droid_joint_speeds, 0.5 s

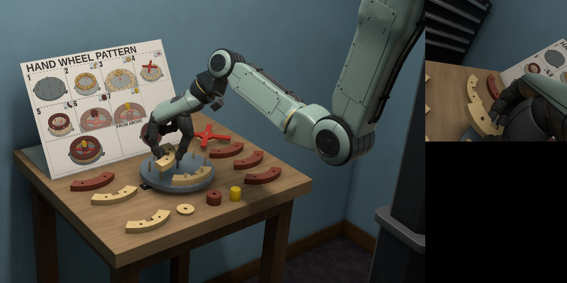R joints -12 5 99 25 -76 -42, 539 198 107, 0 0 -100, 58 81 0, 23, tips 20 34 148, 30 75 150, 8 76 149, -14 52 68. Torso joints 839. Base. Camera -701 858 854, 75 -48 -45, -51 -86 6

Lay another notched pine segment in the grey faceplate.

[0.35, 0.29, -0.38, 0.35, -0.44, -0.93, 0.93, 0.000, 0.000, 0.000, 0.000, 0.000, 0.000, 0.000, 0.000, 0.000, 0.000, 0.000, 0.000, 0.000, 0.000, 0.000, 0.000]
